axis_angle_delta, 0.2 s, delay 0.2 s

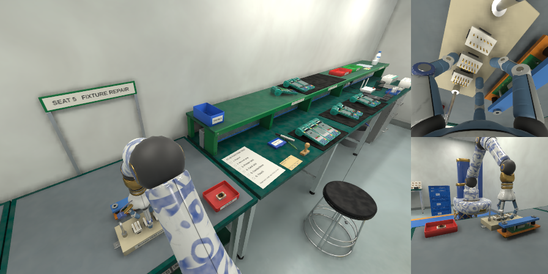R 529 24 48, 0 0 -100, 100 -3 0, 57, tips 0 -50 147, 26 15 147, -25 15 147. Base. Camera 13 99 723, 68 -49 -54, -58 -81 0

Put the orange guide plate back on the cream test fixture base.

position: 2.8 -0.1 4.3; rotation: 0.00 -0.32 0.95 0.5; gripper: 10.0; thumb: 0.0 -0.9 0.0; index: 2.4 1.3 0.0; middle: -2.5 1.4 0.0
base: 0.0 0.0 0.0
